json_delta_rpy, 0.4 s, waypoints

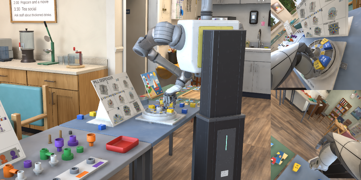R 486 -240 203, 0 0 -100, -72 -69 0, 35, tips 13 15 134, 16 86 135, 7 47 80, -11 43 71. L 337 59 70, 0 0 -100, 4 -100 0, 21, tips 14 -24 134, 16 -73 136, 7 -48 67, -11 -47 60. Base. Camera -1527 1078 600, 90 -38 -20, -39 -92 0

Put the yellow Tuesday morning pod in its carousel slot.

{"right": {"position": {"x": -0.1, "y": -0.5, "z": 0.0}, "rotation": {"roll": -0.1, "pitch": 0.0, "yaw": 0.0}, "thumb": {"thumb_x": 0.3, "thumb_y": -0.3, "thumb_z": 0.0}, "index": {"index_x": 0.0, "index_y": -0.7, "index_z": -0.1}, "middle": {"middle_x": 0.0, "middle_y": 0.0, "middle_z": 0.1}, "ring": {"ring_x": 0.0, "ring_y": 0.3, "ring_z": -0.7}}, "left": {"position": {"x": 0.0, "y": 0.0, "z": 10.0}, "rotation": {"roll": 0.0, "pitch": 0.1, "yaw": -0.3}, "grip": 0.28, "thumb": {"thumb_x": -1.1, "thumb_y": 6.6, "thumb_z": 0.0}, "index": {"index_x": 0.0, "index_y": -8.0, "index_z": 0.0}, "middle": {"middle_x": 0.0, "middle_y": 0.5, "middle_z": 3.5}, "ring": {"ring_x": 0.0, "ring_y": 1.0, "ring_z": 2.5}}, "base": {"forward": 0.2, "left": 0.2, "turn_left": -0.1}}
